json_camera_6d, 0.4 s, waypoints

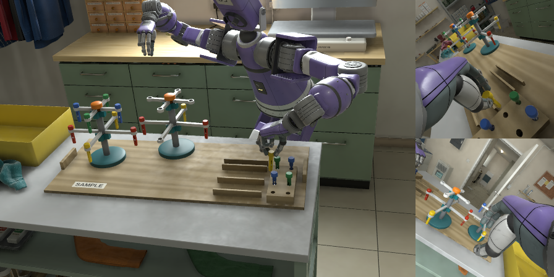R -241 -354 1997, 2 99 12, -19 12 -97, 46, tips 15 16 124, 24 77 125, 6 77 125, -10 40 66. L 205 41 1556, -1 82 57, 88 28 -39, 14, tips 15 -32 124, 23 -62 125, 6 -61 125, -10 -41 58. Base. Camera 934, -9 -87 -48
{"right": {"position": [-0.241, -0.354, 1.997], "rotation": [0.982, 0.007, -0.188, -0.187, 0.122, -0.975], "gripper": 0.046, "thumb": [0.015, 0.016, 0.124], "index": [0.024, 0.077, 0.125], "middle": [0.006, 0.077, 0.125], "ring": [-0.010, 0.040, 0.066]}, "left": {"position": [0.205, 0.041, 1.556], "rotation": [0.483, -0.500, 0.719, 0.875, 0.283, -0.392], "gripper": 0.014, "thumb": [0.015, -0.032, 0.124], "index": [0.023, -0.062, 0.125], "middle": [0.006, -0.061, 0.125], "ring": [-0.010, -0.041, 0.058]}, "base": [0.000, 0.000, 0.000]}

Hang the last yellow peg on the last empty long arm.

{"right": {"position": [-0.241, -0.354, 1.997], "rotation": [0.982, 0.007, -0.188, -0.187, 0.122, -0.975], "gripper": 0.046, "thumb": [0.014, 0.016, 0.124], "index": [0.024, 0.078, 0.125], "middle": [0.006, 0.077, 0.125], "ring": [-0.010, 0.040, 0.065]}, "left": {"position": [0.121, 0.006, 1.570], "rotation": [0.262, -0.530, 0.806, 0.964, 0.174, -0.199], "gripper": 0.000, "thumb": [0.015, -0.043, 0.121], "index": [0.023, -0.058, 0.124], "middle": [0.006, -0.055, 0.123], "ring": [-0.010, -0.043, 0.056]}, "base": [0.000, 0.000, 0.000]}
